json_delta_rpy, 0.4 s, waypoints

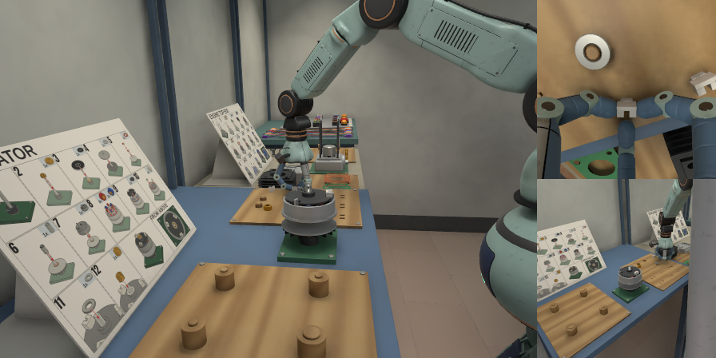R 557 -165 4, 0 0 -100, 83 -56 0, 19, tips 0 -18 132, 16 10 132, -13 8 132. Base. Camera 97 789 342, 48 -83 -27, -87 -49 -4

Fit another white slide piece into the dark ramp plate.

{"arm": {"position": {"x": -1.9, "y": 3.0, "z": 13.6}, "rotation": {"roll": 0.0, "pitch": 0.0, "yaw": 0.8}, "grip": 0.10, "thumb": {"thumb_x": 0.0, "thumb_y": 2.8, "thumb_z": -0.8}, "index": {"index_x": -3.5, "index_y": -2.0, "index_z": -1.0}, "middle": {"middle_x": 0.3, "middle_y": -0.1, "middle_z": -0.9}}}
